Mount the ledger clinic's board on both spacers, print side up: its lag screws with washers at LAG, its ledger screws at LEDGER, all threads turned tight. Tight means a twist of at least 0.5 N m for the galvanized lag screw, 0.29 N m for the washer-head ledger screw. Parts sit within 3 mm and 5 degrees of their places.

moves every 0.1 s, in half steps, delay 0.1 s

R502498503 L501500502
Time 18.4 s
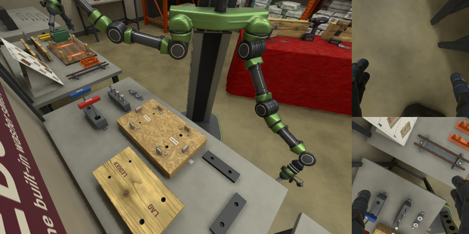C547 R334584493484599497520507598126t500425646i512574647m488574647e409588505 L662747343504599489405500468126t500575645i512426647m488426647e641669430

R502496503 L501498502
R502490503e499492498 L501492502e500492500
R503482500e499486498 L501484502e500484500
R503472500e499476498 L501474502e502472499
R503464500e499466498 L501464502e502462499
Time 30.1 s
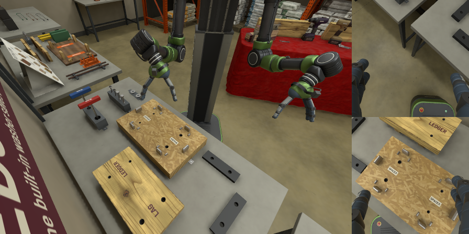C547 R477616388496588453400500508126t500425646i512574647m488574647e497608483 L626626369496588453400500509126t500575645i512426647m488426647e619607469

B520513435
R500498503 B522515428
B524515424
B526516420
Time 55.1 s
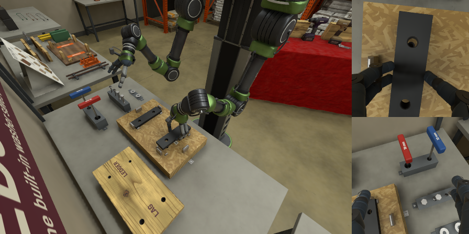C547 R420616425446577466447500584126t500425646i512574647m488574647e488641484 L497652365483597483429500570045t500529645i512467647m488466646e576644408

L500544503500494500500
L503548503
L503546503
L501538501500498500500
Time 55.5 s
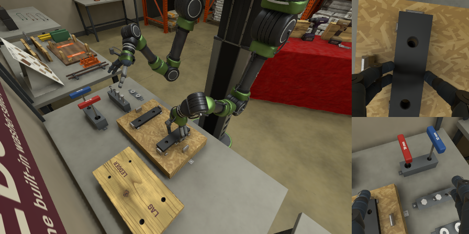C547 R420616425446577466447500584126t500425646i512574647m488574647e488641484 L497658365483597482427500568045t500529645i512467647m488466646e579644410

L501524501
hold
hold
Lt500489498
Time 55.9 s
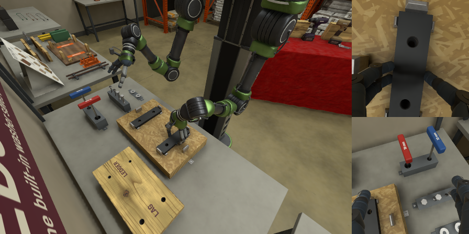C547 R420616425446577466447500584126t500425646i512574647m488574647e488641484 L497663365483597482426500568045t500529645i512467647m488466646e580645412

hold
hold
R506506480500498497500t500508500i500492500m500492500 Lt500494499i500508499m500503500
R509512458501494496500t500508502i500496501m500496501 L501498501t500500499i500499500m500500501
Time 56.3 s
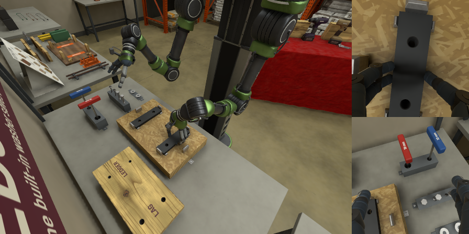C547 R420616425446577466447500584126t500425646i512574647m488574647e488641484 L497663365484597482426500568045t500529645i512467647m488466646e580645412

R514524422500490492500t500522505i500484504m500484504 Lt500501500i500498500m500498500
R518532396502488490500t500503499i500497499m500497499 L501494501t500503500i500497500m500497500
R521538376502486487500i500499499m500499499 L503478500t500504500i500497500m500496500
R523540366502486484500t500494496i500502497m500502497 L503456497t500510500i500493500m500492500
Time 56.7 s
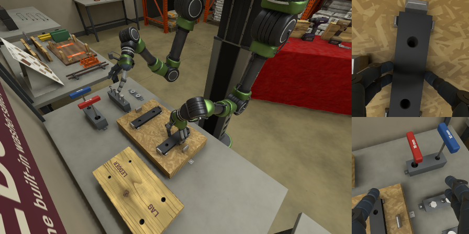C547 R421619416450579464443502582104t500441649i512562649m488562649e487640481 L497662365484597482426500568049t500531645i512465647m488464646e580645412

R524542362502484484500t500506501i500496501m500496501 L499434482t500518500i500485500m500485500
R526542360502484484500t500529502i500478502m500478502 L495424460500502503500t500524501i500478500m500478501
R526544360502484484500t500506501i500496501m500496501 L491438425501502507500t500524500i500478499m500478500
R524544359502486484500t500492498i500505498m500505498 L488460394503504509500i500485499m500487500
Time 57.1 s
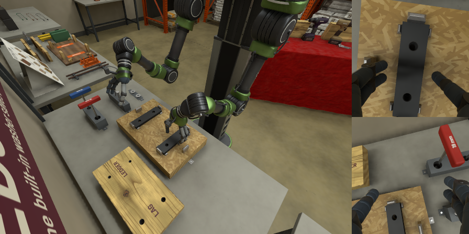C547 R425626395459583462437505578098t500444648i512558648m488558648e485638473 L496655363483597482427500568079t500548646i512452647m488450647e577644408

R524544359502486484500 L487480373501504510500
R526544357502486484500i500507498m500507498 L486488363503504511500
R524544359502484484500 L485490358503504511500
R524542359502484484500 L485490358503504511500
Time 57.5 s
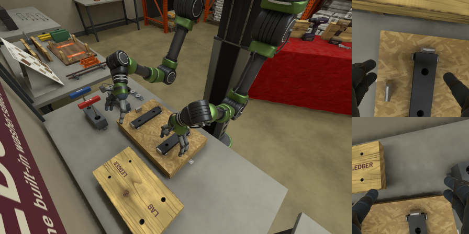C547 R428633373469587461432509573108t500437646i512562647m488562647e482633463 L494650346478596484428495569109t500563645i512437646m488438647e570640397

R523542360502486484500 L485492358500504511500
R523542360502486484500 L485492358500504511500
R524542364502486484500 L485492358500504511500
R521538373502488484500 L485492358501504513500
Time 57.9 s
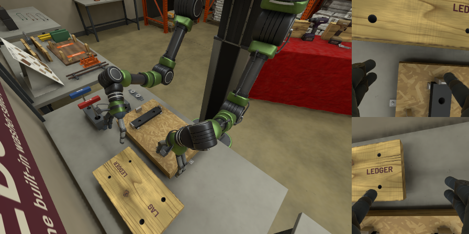C547 R432640351480590460428514568109t500436646i512563647m488563647e478625450 L491649324472595486430490571109t500563645i512437646m488438647e565633383

R518532396502490487500 L483492360501504513500
R514522422500492492500 L485492361501504513500
R509512455 L484490367501504510500
R504504479 L484490375501504510500
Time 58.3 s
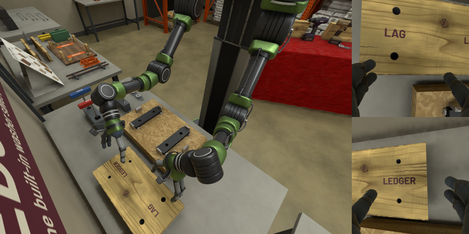C547 R435646333489591461425518564110t500436646i512563647m488563647e475613438 L488648302466593488433485572109t500563645i512437646m488438647e561623368

R501500493499500499500 L488492399500504508500
L491494425
R500498503 L495496458
hold
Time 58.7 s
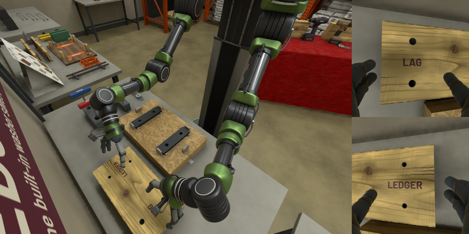C547 R436647330490591460425519563110t500436646i512563647m488563647e474611436 L486647284461592490435481574109t500563645i512437646m488438647e558609354

L500496494
hold
hold
hold
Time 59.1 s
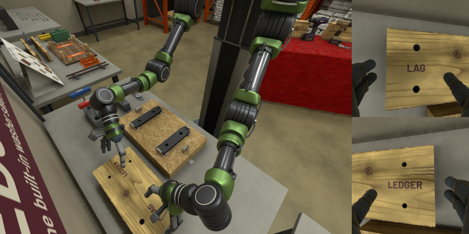C547 R436647330490591460425519563110t500436646i512563647m488563647e474611436 L485647281461591489435481574109t500563645i512437646m488438647e558605352

hold
hold
hold
L500496506
R499498504
hold
L499498504
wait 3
R501518504 L503518503
R501540501 L503540503501500501500
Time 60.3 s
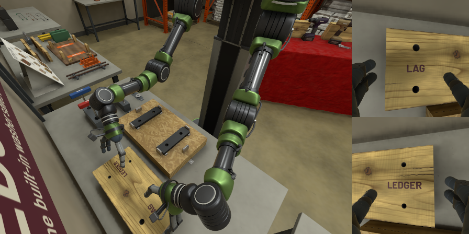C547 R435647330490591460425519563110t500436646i512563647m488563647e474611436 L485647281461591489435481574109t500563645i512437646m488438647e557605352

R503564503 L503564503
R503574500 L499572504
R511564492 L489562514
R521546482500500500500 L480542525
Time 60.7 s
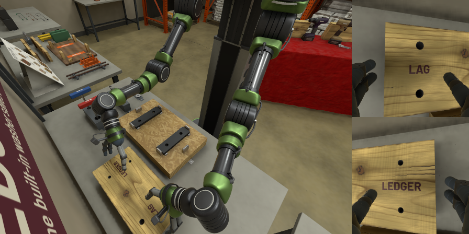C547 R436655330490591460425519563110t500436646i512563647m488563647e474611437 L485655281460591490435480574109t500563645i512437646m488438647e558605352

R531524475 L471522534
R533510473 L470508535
R526500480 L476502529
Ri500495501m500495501 Li500505501
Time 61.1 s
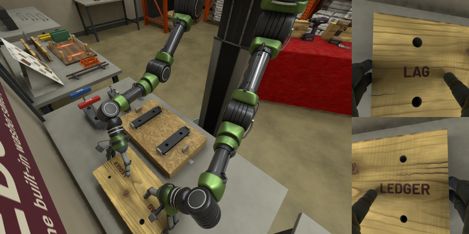C547 R439661327490591461425519563114t500436646i512567645m488567645e476610435 L482660284461591490435480574114t500563645i512433645m488433646e556607354

Ri500491503m500491503 Li500510503m500510502
Ri500487504m500487504 Li500514504m500514503
Ri500484505m500484505 Li500517505m500517504
Ri500481505m500481505 Li500519505m500519505
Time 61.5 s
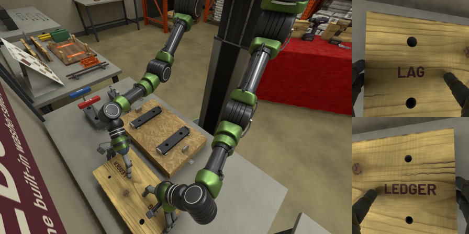C547 R440661325489592461425518564121t500436646i512574643m488574643e476609434 L481661286461591489435481574120t500563645i512426643m488426643e556608355

Ri500479505m500479505 Li500521505m500521505
Ri500478505m500478505 Li500523505m500523505
R510496496i500476505m500476505 L493498513i500525506m500525505
Ri500475505m500475505 Li500526506m500526505
Ri500474505m500474505 Li500528505m500528505
R513494496i500473504m500473504 L490496515i500529505m500528505
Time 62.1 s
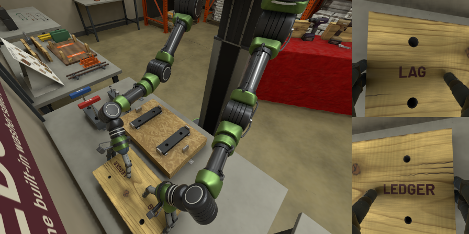C547 R440661326489592462425518564118t500436646i512571645m488571645e476609434 L481660285461592488435482573117t500563645i512429644m488429644e556608355

R513490496i500471504m500471504 L490492515i500529505m500529505
R513478496i500470504m500470504 L490480515i500530504m500530504
R514462494i500470504m500470504 L490464515i500531504m500531504
R514438494i500470504m500469504 L489442517i500532504m500532504
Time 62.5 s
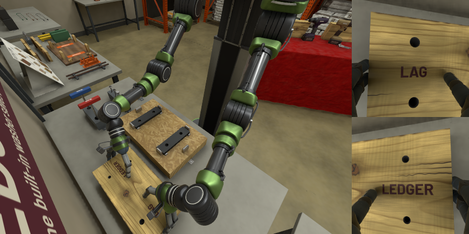C547 R439661326489592462425517564115t500436646i512569645m488569645e476610434 L482660285462592489434482573115t500563645i512431645m488431645e556608355

R516416496i500469503m500469503 L488420520m500532503
R520402509i500469503m500468503 L493408532i500532503m500533503
R524402524i500468503m500468503 L495406549i500532503
R530420557i500467503m500467503 L502426582i500533502m500533502
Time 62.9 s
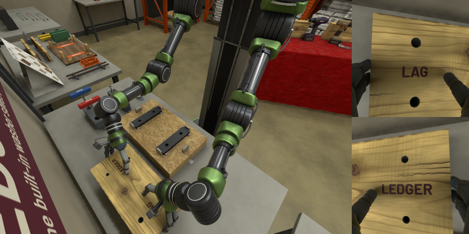C547 R439653327490592462425518564114t500436646i512567646m488567646e476610435 L482652285461592489434481573113t500563645i512434646m488433646e557609355

R537444587i500467502m500467502 L507448610i500533502m500533502
R541466611i500467502m500466502 L513470636i500533502m500534502
R545476624i500466502 L515480650i500533502m500534502
R547482628m500466502 L517484654i500534502
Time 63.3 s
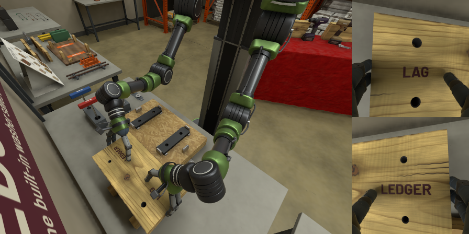C547 R441644338489592462426518564112t500436646i512565646m488566646e478619443 L485644296462592489434481573112t500563645i512435646m488435646e559618363

R548486629i500466502 L517488654m500534502
R547488628m500465502 L518490653m500535501
R547488628 L518490653i500534501
R547488628i500465502m500465502 L518490653i500535501m500535501
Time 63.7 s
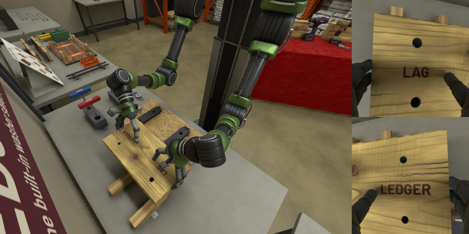C547 R446643359489592461426518564112t500436646i512565646m488565646e484631457 L489643316462592488434481573111t500563645i512435646m488435646e565630377

R547488628m500464502 L520490654m500535501
R547488628 L520490654m500535501
R547488628i500464501m500463501 L520490654
R547488628 L520490652i500535501m500536501
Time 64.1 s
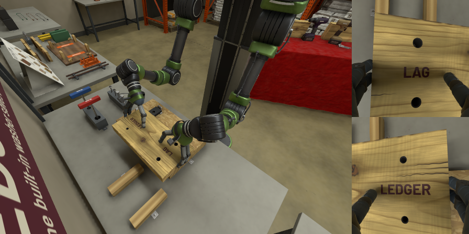C547 R450643380489592461426518564112t500436646i512565646m488565646e490639470 L494643337462592488434482573110t500563645i512436646m488436646e571638391

R545492624i500464501m500463501 L518492647
R540502601 L514502626
R535512575i500464501m500463501 L510512599
R526512541i500463501m500462501 L502512565
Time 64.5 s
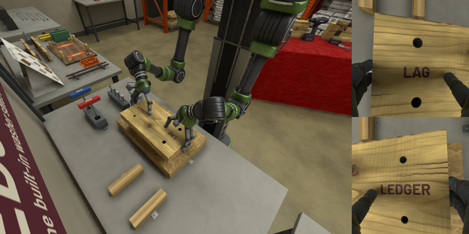C547 R454643400489592461426518564111t500436646i512564646m488565646e498643483 L498643357462592488434482573110t500563645i512436646m488436646e578643405

L495506541m500537501
R517498500m500462501 Li500536501
Ri500463501m500462501
hold
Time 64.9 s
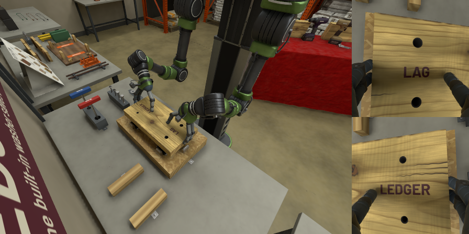C547 R456645406489592462426518564111t500436646i512564646m488564646e502644488 L500645363462592489434482573110t500563645i512436646m488436646e582644410

Rm500461501
L490492515m500538501
R516494490i500462501 L490496515
R517498489 L490500513
R517504489 L490504513i500537500
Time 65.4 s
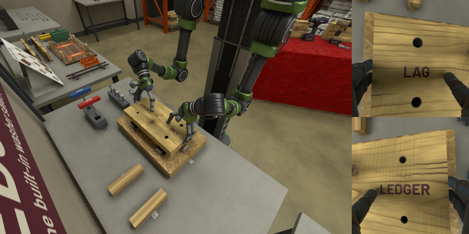C547 R456646406489592462426518564110t500436646i512564646m488564646e502644488 L500646363462592489434482573110t500563645i512436646m488436646e582645410

R518508490 L490508513
R518510490 L490510515
R516512490m500461501 L489512517m500538501
R516510490 L489512517
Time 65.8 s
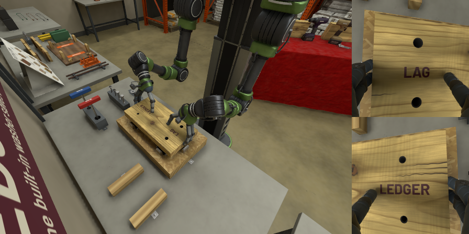C547 R456648406489592462426518564110t500436646i512563647m488563646e503645489 L500648363462592489434481573110t500563645i512437646m488436646e583645411

R516510490m500461501 L489510517i500537501m500539501
R516508490m500461500 L489508517
R516504490 L489504517
R517502489 L490502515
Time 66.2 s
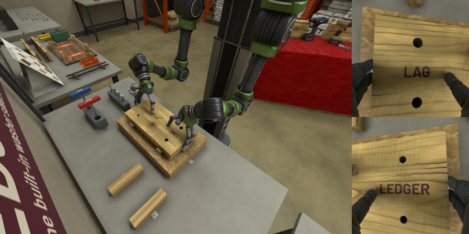C547 R456651406489592462426518564110t500436646i512563647m488563646e504645490 L500650363462592489434482573110t500563645i512437646m488437646e584645412

L490500515
R517496489
hold
Rm500460500 L489494517
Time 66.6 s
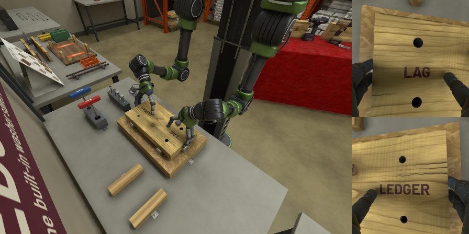C547 R456652406489592462426518564110t500436646i512563647m488563646e505645490 L500652363462592489434482573110t500563645i512437646m488437646e584645412

L489494517501504504500
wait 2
R501490504t500495500i500466503m500464503 L501492504t500504500i500534502m500536502
R489486517t500489500i500474507m500472507 L514488492t500512500i500526507m500528507
R474468531i500477508m500475508 L529474478i500523508m500525508
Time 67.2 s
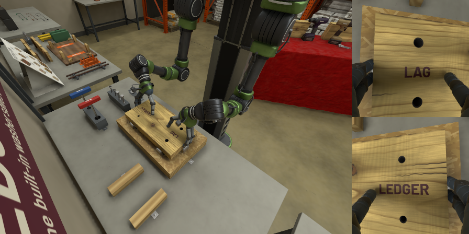C547 R455652407489592462425518564110t500433646i512561648m488561648e505645490 L501652362462592488434482573110t500566645i512439647m488439647e584645412

R466452542499500501500i500483506m500481506 L539460465t500507500i500518507m500519507
R460452556506512506500i500491503m500489503 L554464447496498501500i500510504m500511504
R461466569514524511500i500504500m500500501 L570478429490494498500i500499501m500501501
R465486573521532516500i500524495m500521496 L584504415484488496500i500478495m500479495
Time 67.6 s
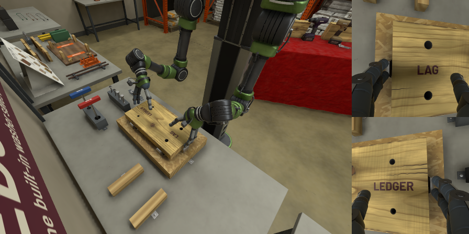C547 R450646413488592462427517566102t500425646i512545654m488543655e502645489 L507647357460591488435481574103t500575645i512455655m488456655e584645410

R474498570524534516500i500526493m500527493 L592522408482486496500i500474492m500473492
R481502558520530514500i500521493m500524493 L596534406480484494500i500477492m500476492
R487502544515524510500i500512496m500515495 L597540405480484494500i500487495m500485495
R491502528510514507500i500506498 L593540409480484494500
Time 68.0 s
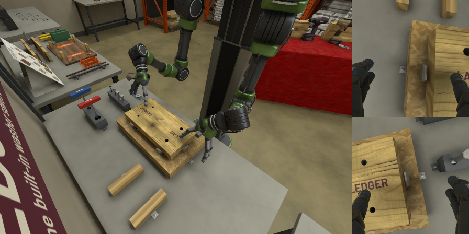C547 R446645423475594476438504578126t500425646i512570648m488569649e504645491 L520650342463590478430489570126t500575645i512430648m488431648e586645409

L587538415482484493500
R499500507 L571530430485486493500
Rm500501499 L554522447487490496500
L533514468492494497500
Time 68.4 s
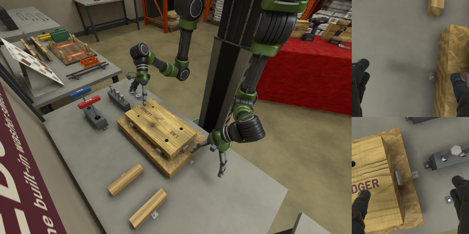C547 R445646426472594480441500581126t500425646i512574647m488573647e505645492 L533656329468589467424497565126t500575645i512427647m488426647e588645410

hold
hold
hold
L501498501
hold
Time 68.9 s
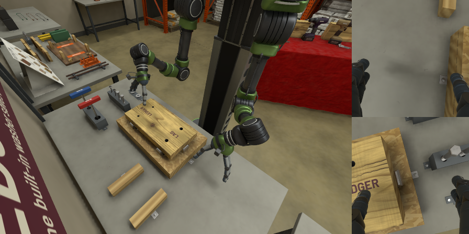C547 R445646426472594480441500581126t500425646i512574647m488574646e505645492 L536657326470588464423500564126t500575645i512427647m488426647e589645410

hold
hold
L501498501
R501500501
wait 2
R501496501 L501496501
R501490501e499492499 L501490501e500492497
R501478501e499480499 L501478501e500480497
R501466501e499466499 L501466501e499466499
R501454501e499454499 L501454501e499454499
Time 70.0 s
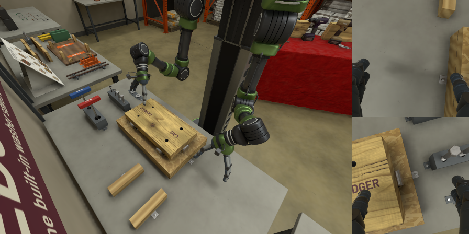C547 R445645426472594480441500581126t500425646i512574647m488574646e505644492 L536656326470588464423500564126t500575645i512427647m488426647e589644409

R501442501e497446497 L501442501e499446496
R501430501e492442494 L501430501e499442493
R501430501e493440496 L501430501e497440494
R501432501e493440496 L501432501e499440496
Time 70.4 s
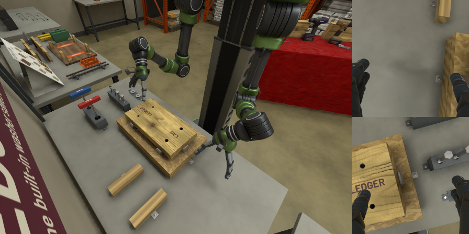C547 R445637426472594480441500581126t500425646i512574647m488574646e505637492 L536648326470588464423500564126t500575645i512427647m488426647e589637409

R501440501e499440499 L501440501e499440499
R501442501e499440499 L501440501e499440499
R501440501e499440499 L501440501e499440499
R501438501e499440499 L500438503e499440499
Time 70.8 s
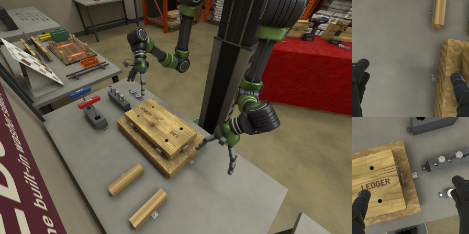C547 R445627425472594480441500581126t500425646i512574647m488574646e504628491 L536638326470588464423500564126t500575645i512427647m488426647e588628409

R501440501e499440499 L500440503e499440499
R500440503e499440499 L500438503e499440499
R500442503e500440500 L501442501e500440500
R500440503e499440499 L501440501e499440499
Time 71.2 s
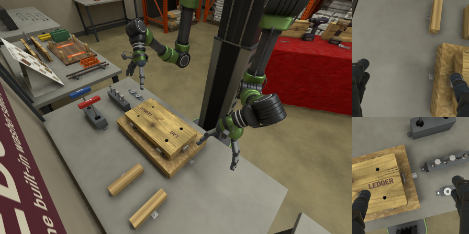C547 R445618425472594480441500581126t500425646i512574647m488574646e504619491 L536629326470588464423500564126t500575645i512427647m488426647e588619409

R501440501e499440499 L501440501e499440499
R501438501e499440499 L501438501e499440499
R501438501e499440499 L501438501e499440499
R501440501e499440499 L501440501e499440499
